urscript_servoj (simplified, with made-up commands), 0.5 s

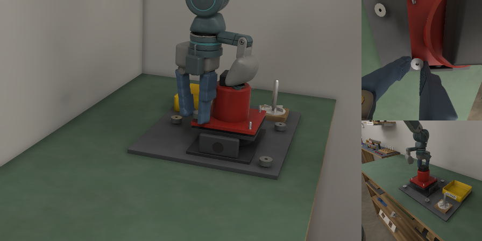R joints -17 45 92 0 44 -71, 606 182 89, 0 0 -100, -100 3 1, 25. Torso joints 256. Camera 40 1086 488, 53 -77 -36, -82 -58 4
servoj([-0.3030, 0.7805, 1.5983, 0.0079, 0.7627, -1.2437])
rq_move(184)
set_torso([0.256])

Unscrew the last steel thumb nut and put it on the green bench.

servoj([-0.2968, 0.7737, 1.6105, 0.0023, 0.7566, -1.6245])
rq_move(255)
